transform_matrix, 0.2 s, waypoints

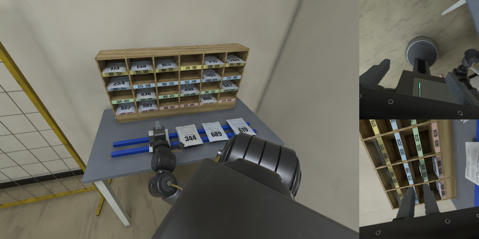R 473 -452 942, 72 -70 0, 0 0 -100, 17. L 300 119 1289, 0 0 -100, 0 -100 0, 110. Base. Head -57 39. Camera 97 -72 1401, 43 -65 -63, -83 -55 0
right matrix: -0.697 -0.002 0.717 0.473 -0.717 -0.001 -0.697 -0.452 0.002 -1.000 0.000 0.942; gripper: 0.017
left matrix: 1.000 0.001 -0.001 0.300 0.001 -1.000 -0.001 0.119 -0.001 0.001 -1.000 1.289; gripper: 0.110
base: 0.000 0.000 0.000
head: -0.986 0.680

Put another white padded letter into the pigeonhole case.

right matrix: -0.698 0.000 0.716 0.440 -0.716 -0.002 -0.698 -0.431 0.001 -1.000 0.001 0.909
left matrix: 1.000 0.001 0.000 0.300 0.001 -1.000 -0.002 0.119 0.000 0.002 -1.000 1.289
